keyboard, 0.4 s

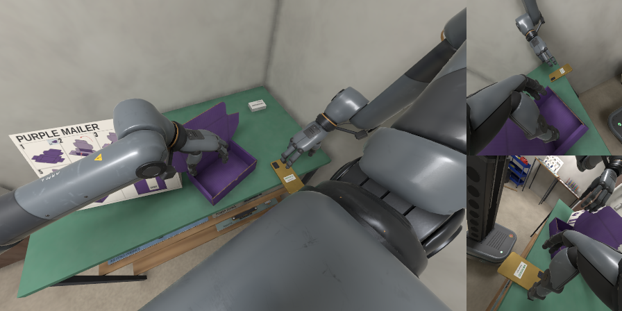R 235 507 343, 2 100 0, -92 2 -38, 87, tips 17 -5 124, 28 98 125, 6 99 124, -13 40 66. L -69 409 257, -1 100 0, -84 -1 -54, 74, tips 17 -1 124, 28 -92 125, 6 -92 125, -17 -92 121. Base. Head -35 55. Camera 635, 0 82 57, 100 0 0

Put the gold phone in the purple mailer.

R> a23 w9 q3 x1 L> a3 s1 B 2 0 -2.7
